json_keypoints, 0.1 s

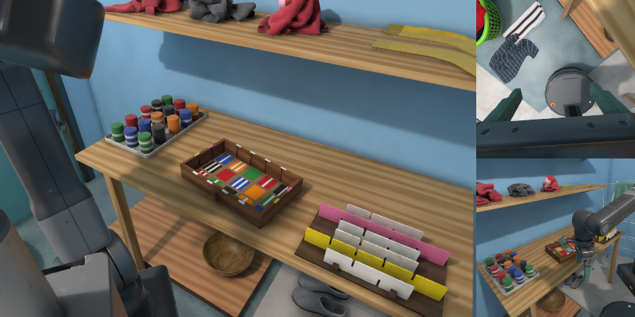R 491 119 247, 0 0 -100, 0 -100 0, 110. Base. Camera -372 -130 768, 75 -28 -60, -35 -94 1
{"arm": {"points": [490.5, 118.5, 366.6, 490.6, 183.6, 246.7, 490.6, 53.6, 246.5]}, "base": [0.0, 0.0, 0.000]}

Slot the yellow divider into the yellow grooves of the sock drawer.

{"arm": {"points": [490.6, 118.3, 366.2, 490.7, 183.4, 246.3, 490.7, 53.4, 246.1]}}
